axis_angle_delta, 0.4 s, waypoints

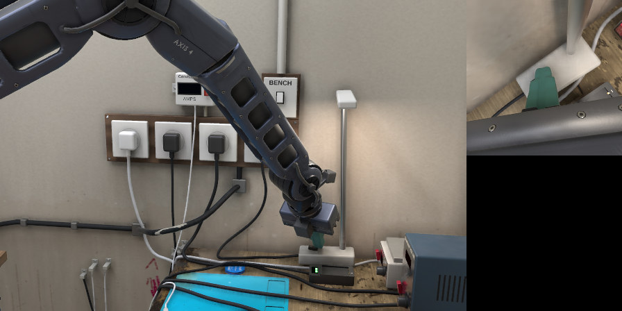R 941 394 810, 32 48 -82, 84 -55 0, 0. Camera 737 -667 1263, 1 97 -24, 100 -1 1

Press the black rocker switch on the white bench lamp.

position: -0.5 -0.7 2.2; rotation: -0.15 0.98 -0.16 0.1; gripper: 3.3
